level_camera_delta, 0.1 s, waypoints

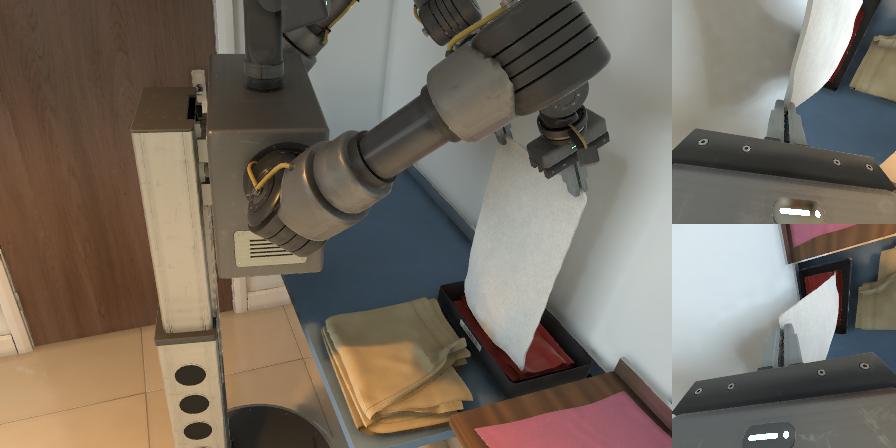R 423 444 806, 47 87 16, -82 50 -27, 4. L 355 455 1013, 47 87 16, -82 50 -27, 3. Base. Camera 924, 3 56 83, 100 -5 0

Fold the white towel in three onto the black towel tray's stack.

R509512503500500499503 L509511503500500499497 B500500500
